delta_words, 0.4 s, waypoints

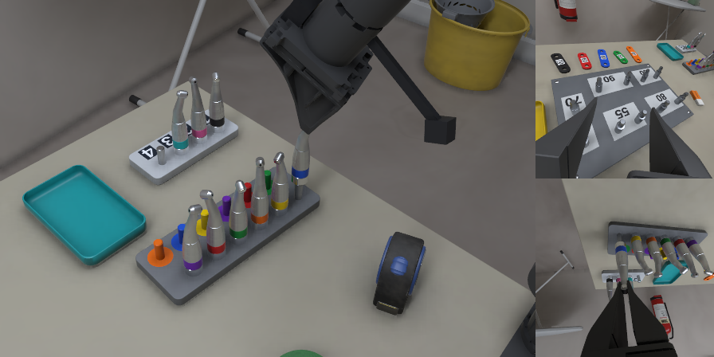R 57 395 499, -46 86 24, -45 0 -89, 8. L -320 394 -31, -20 43 88, 97 -4 24, 75. Camera 528, 2 69 72, 100 -2 0

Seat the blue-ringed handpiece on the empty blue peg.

R left 35 up 16 away 16 tipaway 0 close 8
